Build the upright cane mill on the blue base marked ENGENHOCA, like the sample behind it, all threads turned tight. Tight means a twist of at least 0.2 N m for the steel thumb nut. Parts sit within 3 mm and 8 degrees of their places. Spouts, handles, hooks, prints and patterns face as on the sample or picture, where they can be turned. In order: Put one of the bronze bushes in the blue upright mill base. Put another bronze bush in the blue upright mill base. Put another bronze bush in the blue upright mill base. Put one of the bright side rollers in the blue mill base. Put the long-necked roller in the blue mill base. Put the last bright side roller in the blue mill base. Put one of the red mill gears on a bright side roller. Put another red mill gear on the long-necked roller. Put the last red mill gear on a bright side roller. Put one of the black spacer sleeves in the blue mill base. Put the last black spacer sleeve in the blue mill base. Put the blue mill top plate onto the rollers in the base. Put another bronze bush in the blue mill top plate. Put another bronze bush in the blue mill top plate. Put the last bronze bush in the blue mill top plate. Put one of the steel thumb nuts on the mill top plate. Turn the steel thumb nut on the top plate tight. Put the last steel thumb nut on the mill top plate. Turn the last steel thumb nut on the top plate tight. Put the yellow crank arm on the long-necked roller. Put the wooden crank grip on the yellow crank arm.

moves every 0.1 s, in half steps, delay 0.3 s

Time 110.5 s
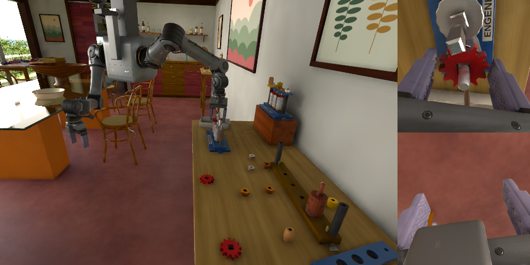C523 R338631497500600500411500546094e323594583 L526598523500600500402500521064e468492495

L507444490500496500500
L518424475500492500500
L530414462500484500500
L541428448501476501500e504458523
L547450435501472501500e518468525
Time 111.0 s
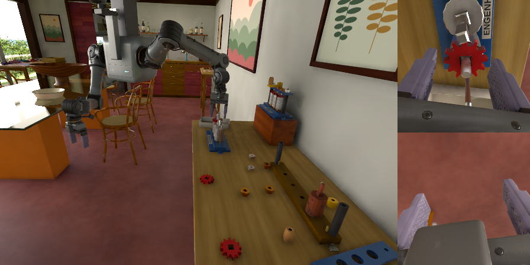C523 R338631497500600500411500546094e323594583 L527590522500600500402500519066e466490495

L545474441500474500500
L532494454499480499500
L516502477
L504502493
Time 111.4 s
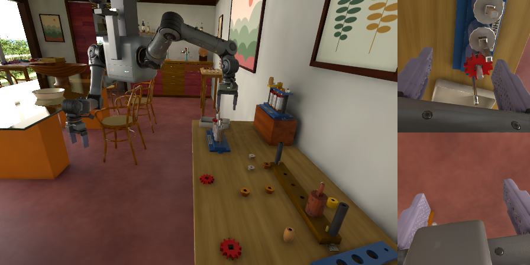C523 R338631497500600500411500546094e323594583 L537576509500600501400500501074e466482499

hold
hold
hold
hold
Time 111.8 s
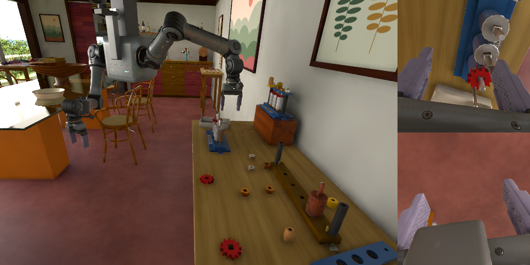C523 R338631497500600500411500546094e323594583 L540576505500600500400500494074e469481501

hold
L501502501
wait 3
B501503498
B502509492
L501498499 B504519484
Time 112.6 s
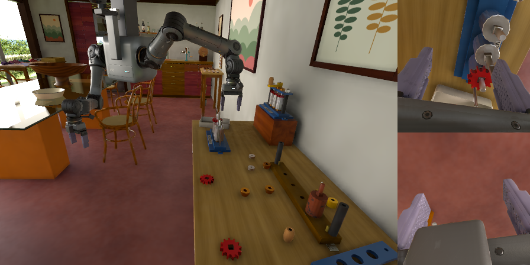C523 R338631497500600500411500546094e323594583 L540576505500600500400500494074e469482501

B507529476
B509538469
B511546463
B513553457
